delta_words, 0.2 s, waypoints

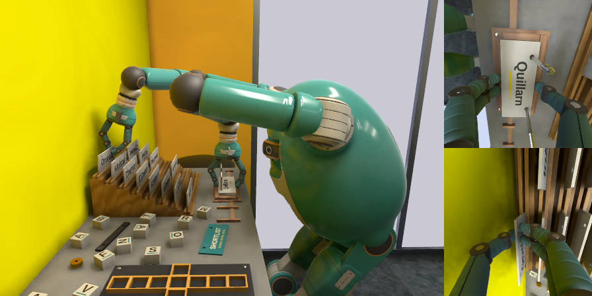R -354 242 967, -37 93 0, 93 37 1, 0, tips 0 -8 145, 12 9 147, -12 9 146. L 14 377 1015, -2 100 1, -100 -2 -2, 56, tips 0 37 146, 12 -36 147, -12 -36 147. Base. Camera 414, 0 24 97, 100 1 0

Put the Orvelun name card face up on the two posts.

R right 4 up 24 away 1 tipright 1t500512494i500491497m500491496 L right 0 open 22t500512500i500488500m500490500 B500500500
